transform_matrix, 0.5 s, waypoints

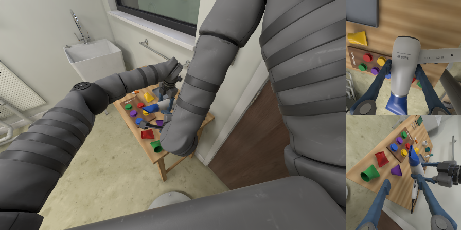R 428 -34 208, 74 9 -66, 67 -20 72, 80. L 605 -60 143, 11 17 -98, -86 -47 -18, 69. Camera 97 -14 643, 64 -12 -76, -18 -98 0
right matrix: 0.062 0.667 0.742 0.428 0.976 -0.196 0.095 -0.034 0.209 0.719 -0.663 0.208; gripper: 0.080
left matrix: 0.493 -0.863 0.108 0.605 -0.865 -0.473 0.167 -0.060 -0.093 -0.176 -0.980 0.143; gripper: 0.069

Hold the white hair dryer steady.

right matrix: 0.062 0.669 0.741 0.428 0.977 -0.194 0.093 -0.034 0.206 0.718 -0.665 0.208
left matrix: -0.037 -0.958 0.285 0.658 -0.976 -0.027 -0.216 -0.119 0.214 -0.286 -0.934 0.121; gripper: 0.060
